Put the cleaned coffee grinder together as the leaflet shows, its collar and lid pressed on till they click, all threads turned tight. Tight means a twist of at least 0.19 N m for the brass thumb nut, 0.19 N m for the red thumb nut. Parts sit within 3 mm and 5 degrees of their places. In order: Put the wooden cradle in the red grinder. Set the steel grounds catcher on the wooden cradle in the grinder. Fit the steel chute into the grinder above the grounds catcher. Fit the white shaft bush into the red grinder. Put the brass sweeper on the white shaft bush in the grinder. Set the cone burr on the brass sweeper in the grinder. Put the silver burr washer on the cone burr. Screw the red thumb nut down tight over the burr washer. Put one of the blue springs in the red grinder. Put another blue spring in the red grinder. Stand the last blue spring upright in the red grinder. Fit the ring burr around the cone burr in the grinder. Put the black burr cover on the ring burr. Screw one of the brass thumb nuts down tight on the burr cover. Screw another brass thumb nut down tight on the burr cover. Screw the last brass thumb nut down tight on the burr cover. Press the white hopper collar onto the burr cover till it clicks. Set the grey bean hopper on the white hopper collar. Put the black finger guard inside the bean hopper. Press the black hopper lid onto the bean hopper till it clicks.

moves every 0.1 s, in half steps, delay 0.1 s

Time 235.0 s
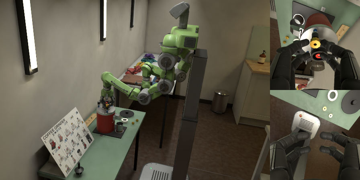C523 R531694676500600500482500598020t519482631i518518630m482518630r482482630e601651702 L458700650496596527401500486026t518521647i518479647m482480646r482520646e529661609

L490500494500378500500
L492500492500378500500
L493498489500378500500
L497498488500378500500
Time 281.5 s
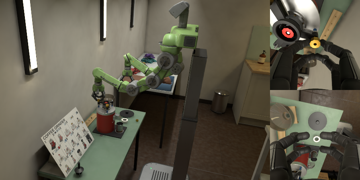C523 R492694736500600500600500496020t519482631i518518630m482518630r482482630e559653706 L439700670502596527400499508018t519517646i518483647m482495642r482506642e509652621

L514498489500626500500e446450523
L511498487500626500500
L511498485500624500500t499484493i500523490m500510495r500490495
L509496484500624500500
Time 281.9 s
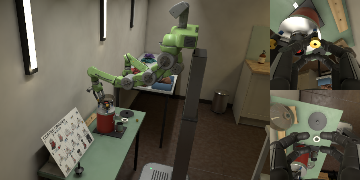C523 R492694736500600500600500496020t519482631i518518630m482518630r482482630e559653706 L442700669523596515444500583018t519517646i518483646m482495642r482506642e499642626

L504498483500626500500
L502498483500626502500t500483493
L500498484500624502500
L496498484500624502500
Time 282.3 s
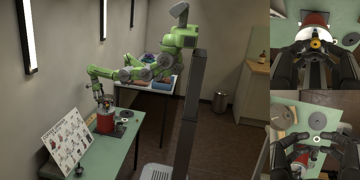C523 R492694736500600500600500496020t519482631i518518630m482518630r482482630e559653706 L442700665526596492530500595017t518517646i518484646m482495642r482506642e494630632

L495498485500624500500
L495498489500600500500t500491497i500512496m500505498r500495498
L498498492500556500500t499500500i500501500m500501500r500499500
Lt500501500i500499500m500499500r500501500
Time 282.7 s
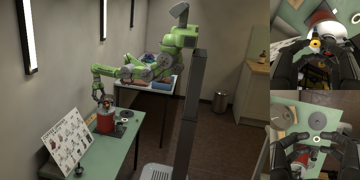C523 R492694737500600500600500496020t519482631i518518630m482518630r482482630e559653706 L440700663513596476588500547018t519517646i518483647m482495642r482506642e497627637

L503498495500498500500t500502500i500499500m500498500r500502500
L506498499500468500500t500502500i500498500m500498500r500502500
L509498504500422500500t500502500i500498500m500497500r500503500
L510498508500388500500i500498500m500498500r500502500
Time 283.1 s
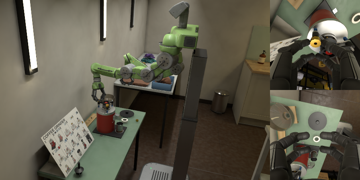C523 R492694736500600500600500496020t519482631i518518630m482518630r482482630e559653706 L441700663516596478582500557024t518520647i518481647m482492643r482509643e497627637

L510498508500378500500
L508496508500378500500m500495501r500504501
L506498509500376500500t500499500m500492503r500507503
L502498510500376500500m500491503r500508503
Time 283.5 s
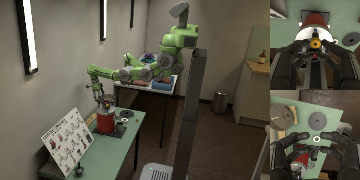C523 R492694736500600500600500496020t519482631i518518630m482518630r482482630e559653706 L442700666527596497509500600026t518521647i518479647m482489643r482512643e494630633

L500498510500376500500m500493503r500507503
L496498509500376500500m500495501
L494498508502376500500t500501500
L493500506502376498500
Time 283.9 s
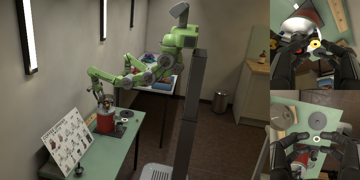C523 R492694736500600500600500496020t519482631i518518630m482518630r482482630e559653706 L441700669518596519428500570025t518521647i518479647m482480646r482520647e499642626

L490500502500376498500r500501500
L490500500500376500500
L489498498500376500500
L491500496500376500500
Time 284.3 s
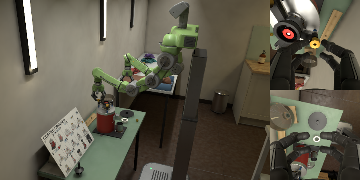C523 R492694736500600500600500496020t519482631i518518630m482518630r482482630e559653706 L438700670497596527401500488026t518521647i518479647m482479646r482520647e508653622

L490500492500376500500
L492500492500376500500
L493498489500376500500
L497500486500376500500
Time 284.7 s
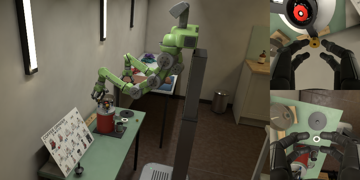C523 R492694736500600500600500496020t519482631i518518630m482518630r482482630e559653706 L435700668477596514447500415026t518521647i518479647m482479646r482521647e515658622

L499498486500376500500
L503498485500376500500
L505498485500376500500
L509498488500376500500
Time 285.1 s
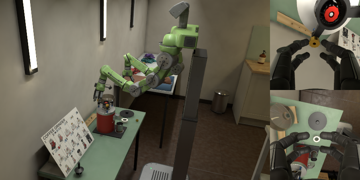C523 R492694736500600500600500496020t519482631i518518630m482518630r482482630e559653706 L435700665474596491532500405027t518521647i518479647m482479646r482521647e515656627

L510498490500376500500
L512498491500376500500
L515498493500376500500
L513498495500400500500
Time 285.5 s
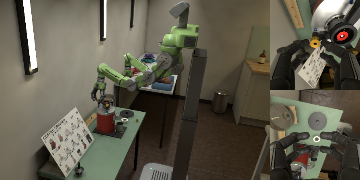C523 R492694736500600500600500496020t519482631i518518630m482518630r482482630e559653706 L437700662490596474594500466027t518521647i518479647m482479646r482521647e508648634

L507498496500446500500
L505496497500480500500t500495500i500506500m500504501r500495500
hold
Lt500494500r500495500
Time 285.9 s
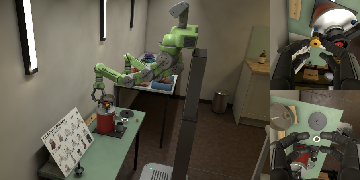C523 R492694736500600500600500496020t519482631i518518630m482518630r482482630e559653706 L439700662500596472600500502023t518520647i518481647m482481647r482519647e503643636

Lt500496498i500507497m500504498r500496498
Lt500491496i500516493m500512495r500489495
Lt500485493i500523489m500519491r500482491
L502498498t500484493i500524489m500517492r500483492
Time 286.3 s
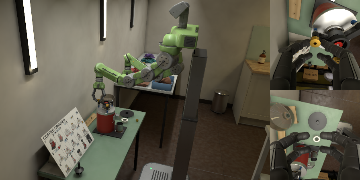C523 R492694736500600500600500496020t519482631i518518630m482518630r482482630e559653706 L439700662500596472600500502020t518518647i518482647m482489644r482510644e503643636

Lr500489495
Lm500509496
Lt500489496i500517494m500503499r500497499
Lt500493498i500511497m500497502r500503502
hold
L502498498502508500500i500511496
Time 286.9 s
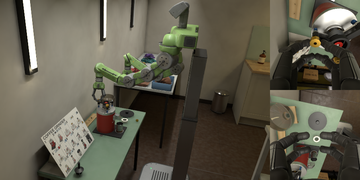C523 R492694736500600500600500496020t519482631i518518630m482518630r482482630e559653706 L439700662500596472600500502020t518518647i518483647m482492643r482507643e503643636

L498498498502550500500
L492498502500596500500
L491498504500620500500t500492497i500512495m500501499r500499499
L493498506500624500500t500490496i500515494m500503498r500496498
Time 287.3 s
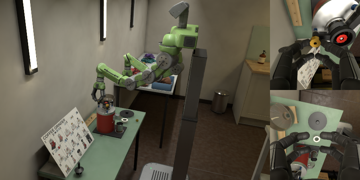C523 R492694736500600500600500496020t519482631i518518630m482518630r482482630e559653706 L437700662489596475591500458020t518518647i518482647m482491644r482508643e506647634

L495498507500624502500t500488495i500517493m500506497r500494497
L496498511500624502500t500488495i500521492m500507497r500493497
L500498510500624500500t500486494i500523490m500509496r500492496
L505498511500624500500t500485494i500525489m500510495r500490495
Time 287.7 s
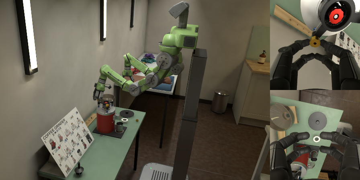C523 R492694736500600500600500496020t519482631i518518630m482518630r482482630e559653706 L434700665473596493524500403019t518517646i518482647m482493642r482506642e514655628

L507498511502626500500
L510498508502626500500
L512498508500624500500
L513498505500624500500
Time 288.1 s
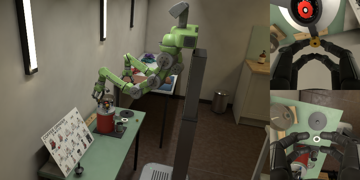C523 R492694737500600500600500496020t519482631i518518630m482518630r482482630e559653706 L435700669478596517439500421019t518517646i518482647m482494642r482505642e516657623

L516498500500626498500
L516498498500626498500
L515498494500624500500
L515498493502624500500
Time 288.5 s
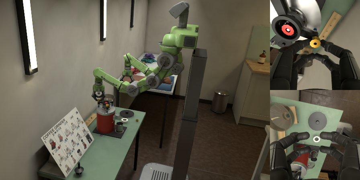C523 R492694737500600500600500496020t519482631i518518630m482518630r482482630e560653706 L439700671499596527400500498019t518518647i518483647m482494642r482505642e510653622

L514498489500624498500
L511498485500624500500
L509498484500624500500
L506498482500624500500
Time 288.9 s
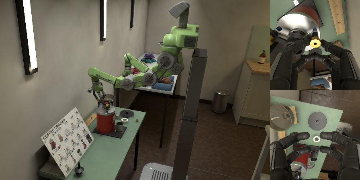C523 R492694736500600500600500496020t519482631i518518630m482518630r482482630e559653706 L442700669521596518436499577019t518518647i518483647m482494642r482505642e500643625

L504498481498624500500e467440536
L502498481498624500500
L498498482498624500500
L494498483500624502500
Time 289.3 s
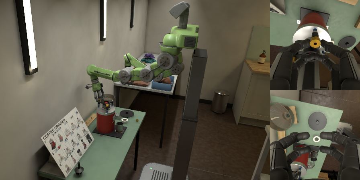C523 R492694736500600500600500496020t519482631i518518630m482518630r482482630e559653706 L443700665527596495519500598019t518518647i518483647m482494642r482505642e494631632

L493498485500624502500
L493498487498618500500t500488495i499518493m500507497r500493497
L494496491498580500500t500496499i500506498m500502499r500498499
L497498495500536500500t500501500i500499500m500499500r500501500
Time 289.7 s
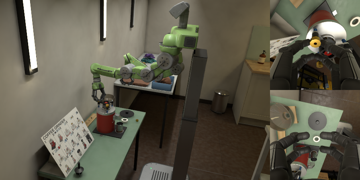C523 R492694736500600500600500496020t519482631i518518630m482518630r482482630e559653706 L441700663514596476586500551019t518518647i518483647m482494642r482505642e496626637

L502498498500506500500t500501500i500499500m500499500r500501500
L503498497500488500500t500501500i500498500m500498500r500502500
L506498501500446500500t500502500i500498500m500498500r500502500
L509498504500406500500i500498500m500498500r500502500
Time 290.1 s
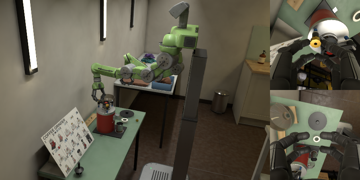C523 R492694736500600500600500496020t519482631i518518630m482518630r482482630e559653706 L441700663514596477586500550024t518521647i518481647m482492643r482507642e497626637

L510498506498386500500i500498500m500496501r500504501
L510498508500382500500t500499499m500493502r500508502
L508496508500382500500m500491503r500509503
L506498509500382500500m500492503r500508503
